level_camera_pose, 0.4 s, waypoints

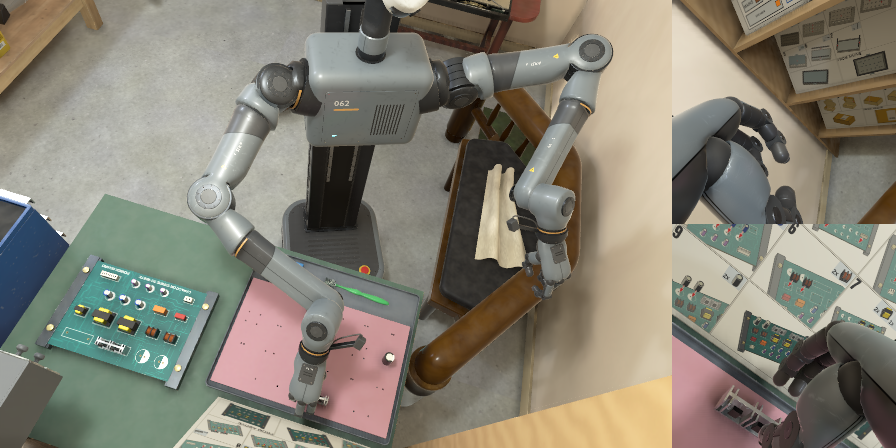R 34 1086 168, 0 100 -1, -28 -1 -96, 38, tips 17 20 124, 26 74 125, 6 74 124, -13 40 66. L 562 981 415, 0 100 -1, -36 1 93, 11, tips 17 -28 107, 26 -65 109, 6 -44 75, -13 -40 66. Base. Camera 1164, 7 87 49, 100 -8 0
R508771292500600499472499404038t500500500i500500500m500500500r500500500 L641745354500600499464501593011t500500500i500500500m500500500r500500500 B500500500

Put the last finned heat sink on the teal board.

R511780292500600499471499404024t500507500i499491500m500493500
